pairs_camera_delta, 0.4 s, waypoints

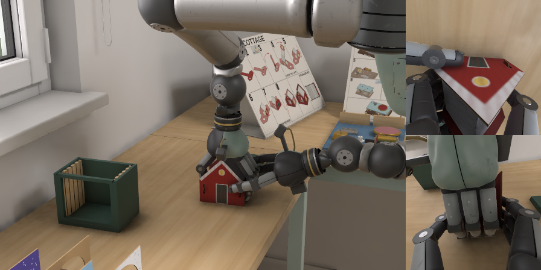R 86 101 1281, -90 26 35, 29 -25 93, 79, tips 0 -47 147, 23 51 148, 0 50 148, -23 50 148. L 55 122 1300, 1 95 33, -96 -9 27, 76, tips 0 50 145, 23 -44 146, 0 -44 146, -23 -44 146. Base. Camera 550, -1 -95 -32

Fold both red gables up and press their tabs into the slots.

R: position x=+2 y=-1 z=+1 rotation rx=-0.7 ry=+0.0 rz=+0.0 grip=+1 thumb thumb_x=+0 thumb_y=-2 thumb_z=-2 index index_x=+0 index_y=-2 index_z=-1 middle middle_x=+0 middle_y=+0 middle_z=-1 ring ring_x=+0 ring_y=-1 ring_z=-1 | L: position x=+0 y=+0 z=-1 rotation rx=-0.2 ry=+0.1 rz=+0.4 grip=-14 thumb thumb_x=+0 thumb_y=-23 thumb_z=-2 index index_x=+0 index_y=+13 index_z=-1 middle middle_x=+0 middle_y=+14 middle_z=-1 ring ring_x=+0 ring_y=+15 ring_z=-1 | base forward=+0 left=+0 turn_left=+0.0
